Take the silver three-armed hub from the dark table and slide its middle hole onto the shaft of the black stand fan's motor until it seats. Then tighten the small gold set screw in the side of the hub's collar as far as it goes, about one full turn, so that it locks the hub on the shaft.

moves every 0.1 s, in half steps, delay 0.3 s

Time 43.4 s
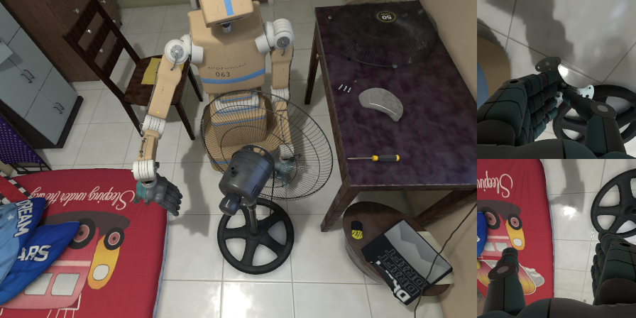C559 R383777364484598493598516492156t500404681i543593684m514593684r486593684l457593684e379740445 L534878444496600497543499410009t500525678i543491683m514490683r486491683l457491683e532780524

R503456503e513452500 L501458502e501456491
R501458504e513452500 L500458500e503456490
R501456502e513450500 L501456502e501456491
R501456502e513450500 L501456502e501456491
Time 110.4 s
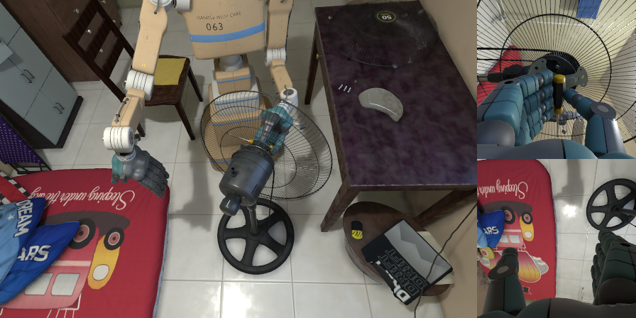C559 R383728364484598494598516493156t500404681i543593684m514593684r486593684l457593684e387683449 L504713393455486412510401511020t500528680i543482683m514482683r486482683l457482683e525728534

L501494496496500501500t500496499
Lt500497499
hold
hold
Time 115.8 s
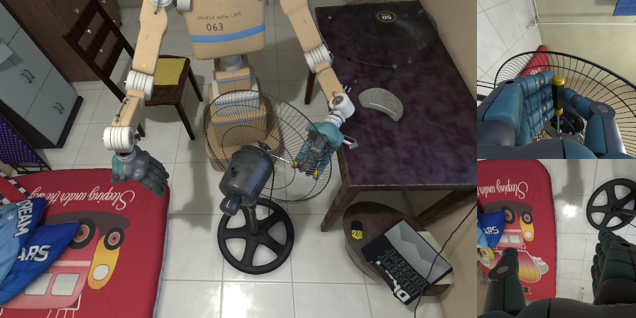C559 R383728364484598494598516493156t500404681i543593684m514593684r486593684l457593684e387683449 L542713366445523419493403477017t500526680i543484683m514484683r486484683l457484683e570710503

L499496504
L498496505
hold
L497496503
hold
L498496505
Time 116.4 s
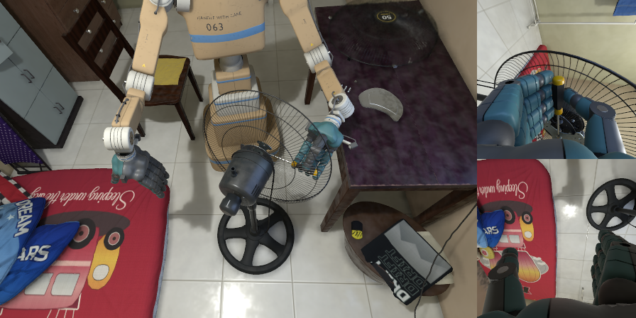C559 R383728364484598494598516493156t500404681i543593684m514593684r486593684l457593684e387683449 L542714367445523419493403477017t500526680i543484683m514484683r486484683l457484683e570710503

hold
L499496503
hold
hold
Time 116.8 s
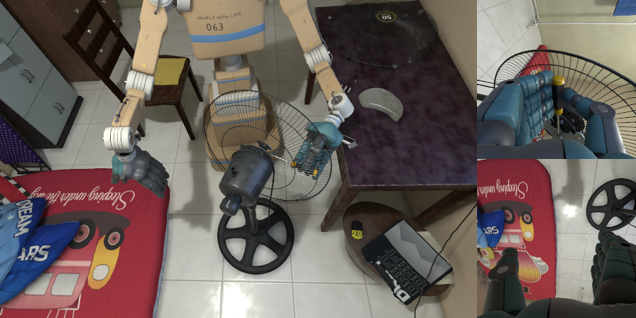C559 R383728364484598494598516493156t500404681i543593684m514593684r486593684l457593684e387683449 L541714367446523419493403477017t500526680i543484683m514484683r486484683l457484683e570710503

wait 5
L501494502
hold
hold
hold
hold
L499496503
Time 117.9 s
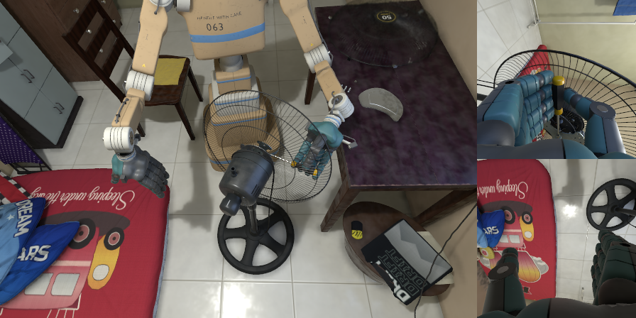C559 R383728364484598494598516493156t500404681i543593684m514593684r486593684l457593684e386683449 L541713367445523420493403477017t500526680i543484683m514484683r486484683l457484683e570710503

L498496505
L498496505
hold
L499496503
hold
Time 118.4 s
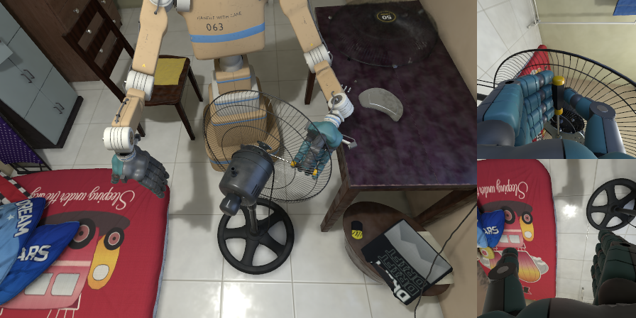C559 R383728364484598494598516493156t500404681i543593684m514593684r486593684l457593684e387683449 L541713367445523419493403477017t500526680i543484683m514484683r486484683l457484683e570710503

hold
L499496503
L497496503
L496498506491500503500
L498498505484500508500
L497500503479500512500
L497498503477498512500
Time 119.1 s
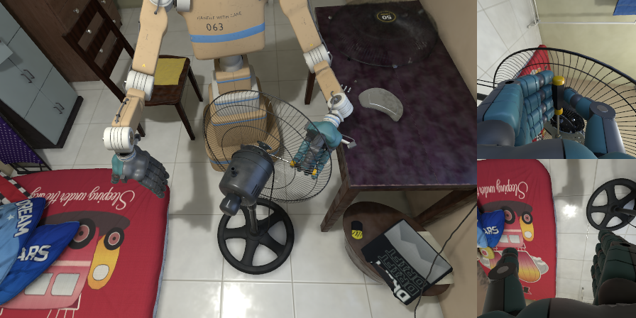C559 R383728364484598494598516493156t500404681i543593684m514593684r486593684l457593684e387683449 L541713367445520419494402480017t500526680i543484683m514484683r486484683l457484683e569711504

L497502503477498512500
L497500503478498510500
L499498503486500507500
hold
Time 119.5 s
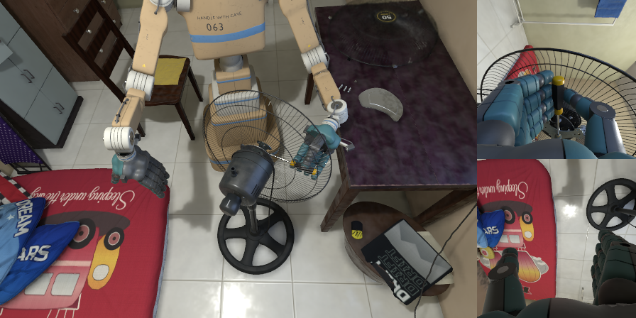C559 R383728364484598494598516493156t500404681i543593684m514593684r486593684l457593684e386683449 L541714367445503417502400495016t500526680i543484683m514484683r486484683l457484683e566714506

hold
hold
L497496503494500502500
L497496503489500504500
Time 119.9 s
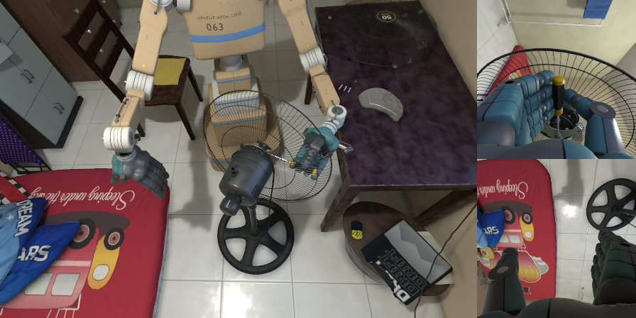C559 R383728364484598494598516493156t500404681i543593684m514593684r486593684l457593684e386683449 L541714367445496417505400501016t500526680i543484683m514484683r486484683l457484683e565714506

L497496503487500505500
L497496503489498506500
hold
L498496505496500501500
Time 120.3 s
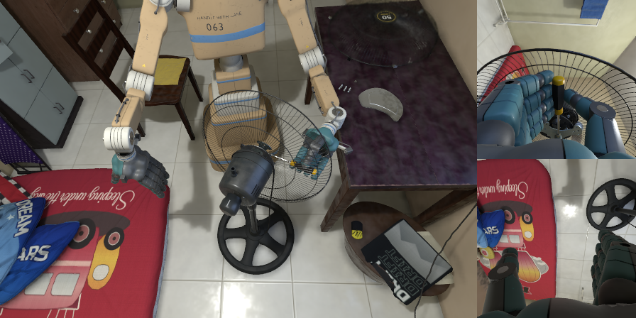C559 R383728364484598494598516493156t500404681i543593684m514593684r486593684l457593684e387683449 L540714367445491417507400506016t500527680i543484683m514484683r486484683l457484683e564714505

hold
hold
hold
hold
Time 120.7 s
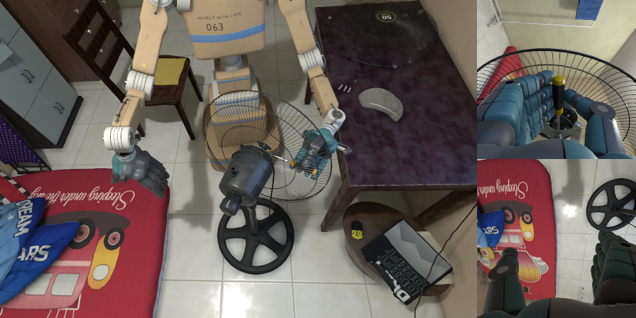C559 R383728364484598494598516493156t500404681i543593684m514593684r486593684l457593684e386683449 L540714367446488417509401508016t500527680i543485683m514484683r486484683l457485683e563715505

L496496508496498501500
L496496512496496501500
L494494515498496501500
L493494515497494499500
L491494516498494501500
L489494517498496501500
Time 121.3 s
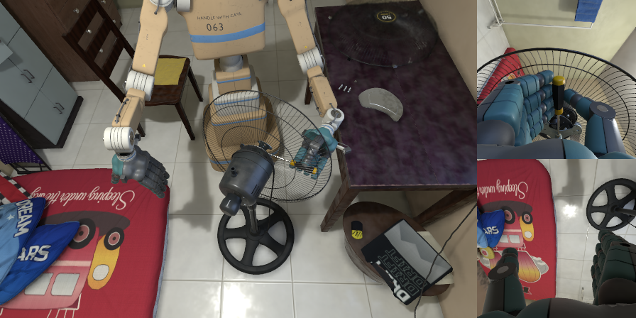C559 R384728364484598494598516493156t500404681i543593684m514593684r486593684l457593684e386683449 L541714368448488415509401509016t500527680i543485683m514484683r486484683l457485683e562716508

L491494516497496499500
L491496516496494501500
L491494516496494501500
L492494513
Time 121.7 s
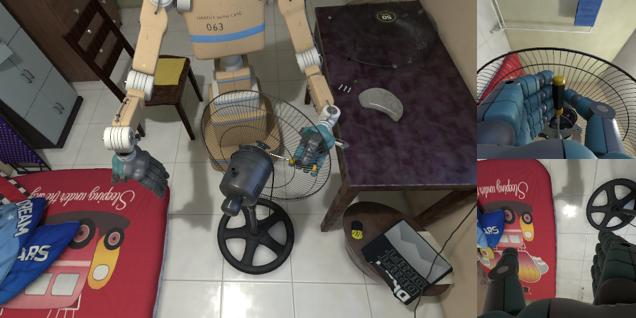C559 R383728364484598494598516493156t500404681i543593684m514593684r486593684l457593684e386683449 L540714371452488413508401509016t500527680i543485683m514484683r486484683l457485683e561718512

hold
hold
hold
hold
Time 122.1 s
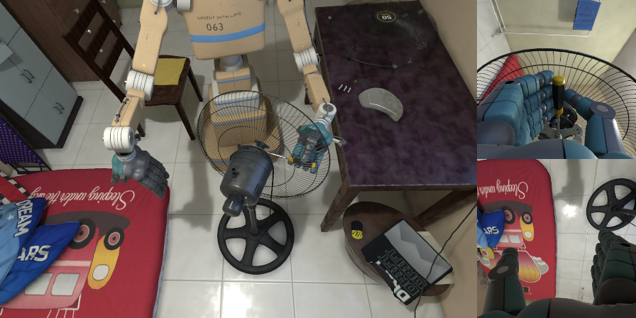C559 R383728364484598494598516493156t500404681i543593684m514593684r486593684l457593684e386683449 L540714372455488412508401510016t500527680i543485683m514484683r486484683l457485683e559720515

L494494506497500499500
L492494509496498499500
L489494512494496502500
L490496514492494503500
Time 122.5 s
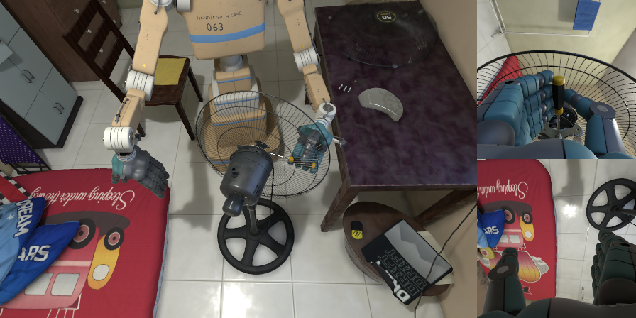C559 R384728364484598494598516493156t500404681i543593684m514593684r486593684l457593684e387683449 L540714373455488411508401510016t500527680i543485683m514484683r486484683l457485683e559720515

L489496517488494502500
L489496517486494503500
L489496517486494503500
L489496517486494503500
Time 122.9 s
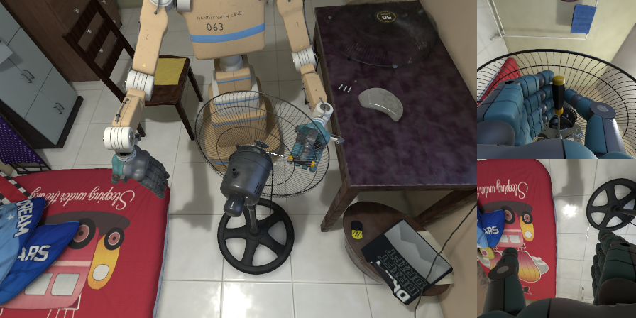C559 R384728364484598494598516493156t500404681i543593684m514593684r486593684l457593684e387683449 L539714375459484410509401514016t500527680i543485682m514485682r486485682l457485682e556722518

L487496517484494503500
L487496517484492503500
L488496515484492503500
L488496515484494503500
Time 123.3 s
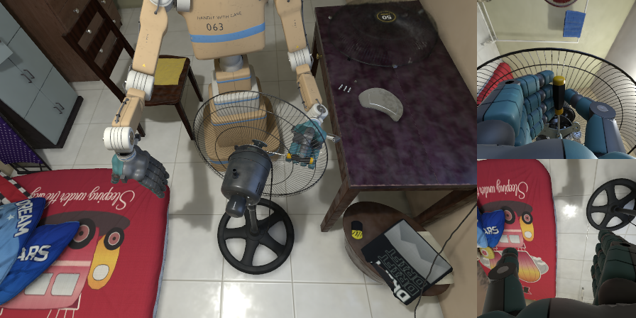C559 R383728364484598494598516493156t500404681i543593684m514593684r486593684l457593684e387683449 L538715377465475410510403523017t500527680i543485682m514485682r486485682l457485682e552724521

L490496514484496501500
L489494512484496501500t500472488m500509497r500509497
L491494510486496503500
L492496509490496501500
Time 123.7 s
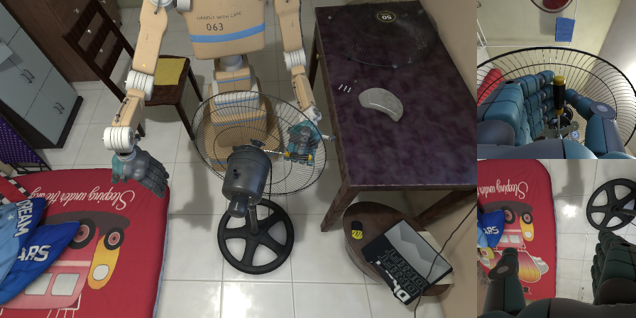C559 R383728364484598494598516493156t500404681i543593684m514593684r486593684l457593684e387683449 L537715380470467411511406532017t500528681i543486682m514486682r486486682l457486682e547725522

L494494506
hold
hold
hold
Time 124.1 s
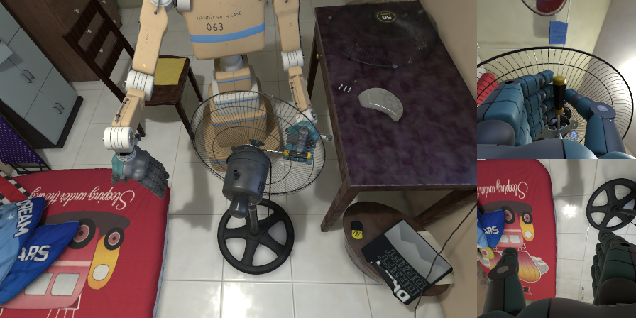C559 R383728364484598494598516493156t500404681i543593684m514593684r486593684l457593684e387683449 L536715381473462411511407536017t500528681i543486682m514486682r486486682l457486682e544726522

hold
hold
hold
hold
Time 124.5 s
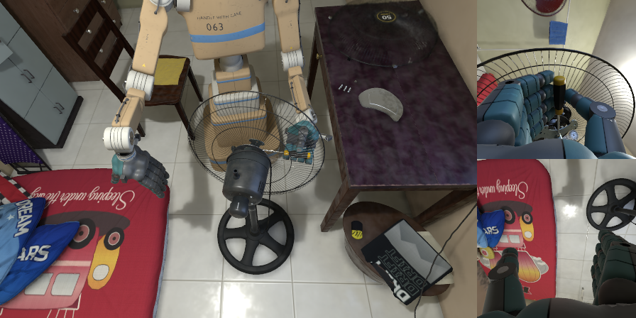C559 R383728364484598494598516493156t500404681i543593684m514593684r486593684l457593684e387683449 L536715381473462411511407536017t500528681i543486682m514486682r486486682l457486682e544725522

hold
hold
hold
L495494504492500501500
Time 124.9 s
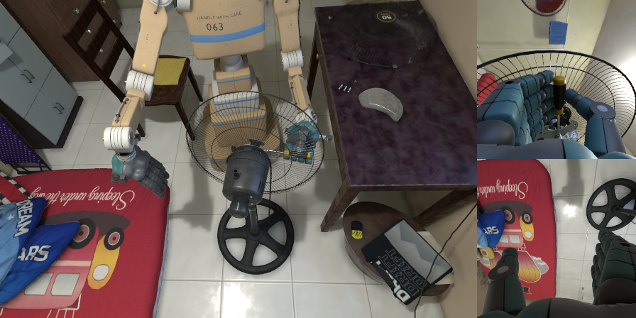C559 R383728364484598494598516493156t500404681i543593684m514593684r486593684l457593684e387683449 L536715381473462411511407536017t500528681i543486682m514486682r486486682l457486682e544725522

L496494506489500499500
L494496506487498500500
L492494507484498501500
L492496507482498502500
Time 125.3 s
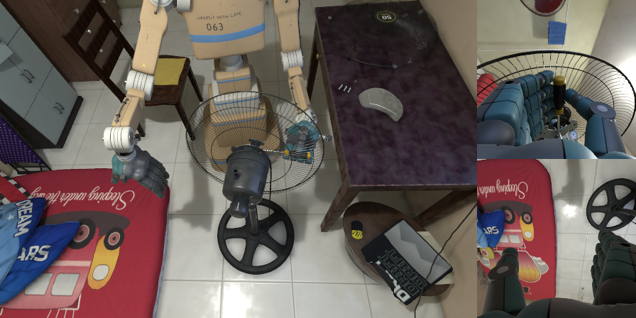C559 R383728364484598494598516493156t500404681i543593684m514593684r486593684l457593684e387683449 L536715381474460412511408538017t500528681i543486682m514486682r486486682l457486682e544725522

L492494507482498502500
L494494506484498501500
L494494506485498501500
Lt500471487m500508498r500508498
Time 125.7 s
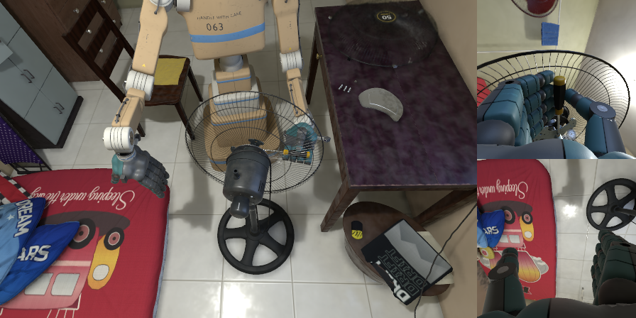C559 R383728364484598494598516493156t500404681i543593684m514593684r486593684l457593684e387683449 L535715382476452416512412547017t500528681i543486682m514486682r486486682l457486682e542725519

hold
L495494504496500499500
hold
L497494503
